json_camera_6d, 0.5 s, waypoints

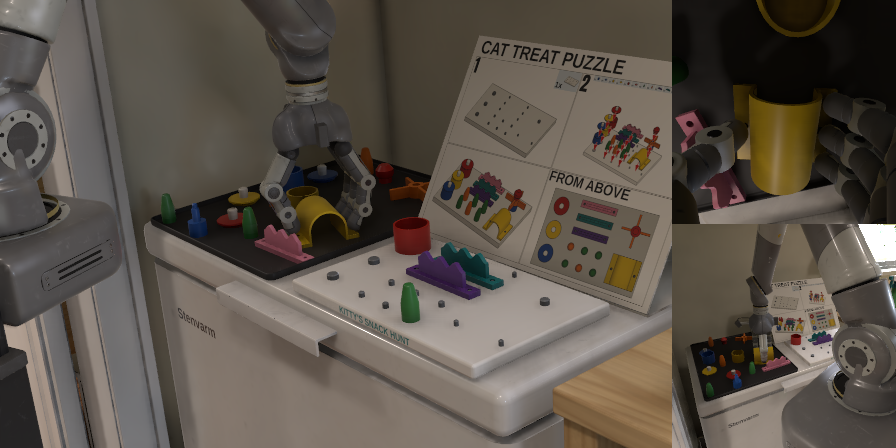R -23 -13 1652, 9 93 34, 95 -19 25, 62, tips 0 -44 176, 30 41 178, 0 41 178, -30 42 178. Base. Camera 591, -9 -93 -35
{"arm": {"position": [-0.023, -0.013, 1.652], "rotation": [-0.299, -0.303, 0.905, 0.950, -0.188, 0.250], "gripper": 0.062, "thumb": [0.000, -0.044, 0.176], "index": [0.030, 0.041, 0.178], "middle": [0.000, 0.041, 0.178], "ring": [-0.030, 0.042, 0.178]}, "base": [0.000, 0.000, 0.000]}

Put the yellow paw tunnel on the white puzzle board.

{"arm": {"position": [-0.023, -0.014, 1.652], "rotation": [-0.299, -0.303, 0.905, 0.950, -0.189, 0.250], "gripper": 0.040, "thumb": [0.000, -0.035, 0.175], "index": [0.030, 0.035, 0.177], "middle": [0.000, 0.035, 0.177], "ring": [-0.030, 0.035, 0.177]}, "base": [0.000, 0.000, 0.000]}
